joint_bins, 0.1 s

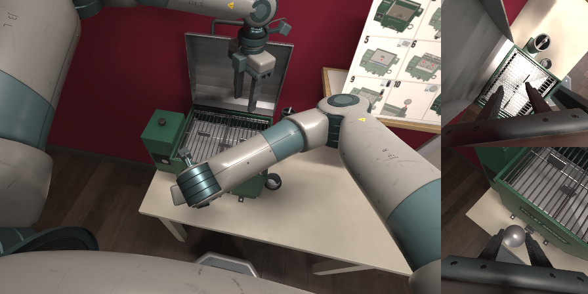R joints 73 -4 -107 125 -133 91 102, 355 136 152, 29 17 -94, 50 -87 -1, 56. L joints 104 19 -105 96 -78 79 -151, 601 41 332, 0 0 -100, -71 -71 0, 58. Torso joints 766. Base. Head 12 55. Camera 127 16 760, 56 12 -82, 21 -98 0

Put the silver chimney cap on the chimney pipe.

134 135 134 135 136 129 126 92 129 135 125 132 128 126 138 195 128 128 128 128 128 128
